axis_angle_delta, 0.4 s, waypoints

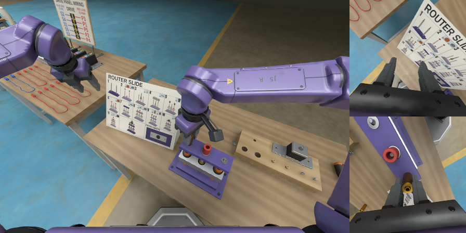R 363 -51 245, 0 0 -100, -65 76 0, 23. L 545 331 315, 34 6 -94, 18 -98 0, 51. Base. Head 0 50. Camera 127 0 637, 64 0 -77, 0 -100 0

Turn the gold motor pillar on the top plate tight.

right position: -0.1 0.0 0.0; rotation: 0.00 0.00 -1.00 49.1; gripper: 1.5
left position: 0.0 0.0 0.0
base: 0.0 0.0 0.0
